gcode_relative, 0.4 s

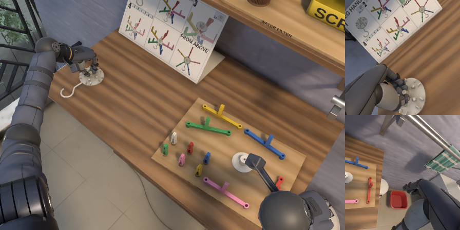R 561 28 282, 0 0 -100, 100 0 0, 96, tips 15 -12 123, 21 106 124, 4 106 125, -13 107 122, -28 104 102. L 307 802 29, 6 2 -100, -92 -39 -6, 7, tips 14 -35 124, 20 -57 126, 4 -57 127, -10 -39 67, -21 -39 60. Camera 226 -43 957, 26 49 -83, 91 -40 4

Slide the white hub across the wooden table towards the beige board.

T2 G91 G1 X21.9 Y-38.6 Z0.7 A0.1 B0.3 C1.9 S0.0
